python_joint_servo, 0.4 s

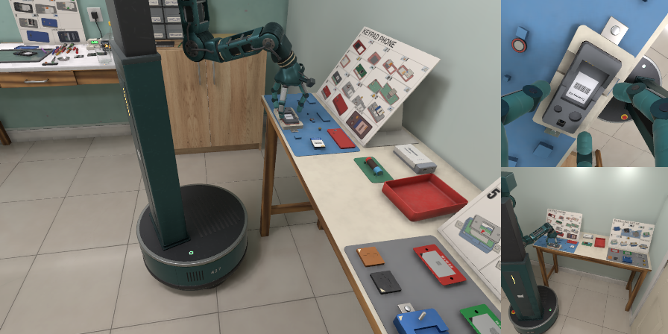R joints 54 -3 113 22 -78 147, 305 -244 43, -2 1 -100, -94 33 2, 74, tips 0 -50 155, 38 22 156, -37 21 155. Torso joints 749. Base. Camera -272 -1011 482, 40 70 -59, 87 -49 2
arm.servo_j([0.943, -0.049, 1.967, 0.377, -1.353, 2.567])
arm.gripper.move(0.074)
arm.move_thumb(0.000, -0.050, 0.155)
arm.move_index(0.038, 0.022, 0.156)
arm.move_middle(-0.037, 0.021, 0.155)
torso.move(0.749)
base.move(0.000, 0.000, 0.000)

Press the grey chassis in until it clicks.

arm.servo_j([0.958, -0.042, 1.956, 0.420, -1.370, 2.496])
arm.gripper.move(0.062)
arm.move_thumb(0.000, -0.040, 0.146)
arm.move_index(0.032, 0.018, 0.141)
arm.move_middle(-0.031, 0.018, 0.141)
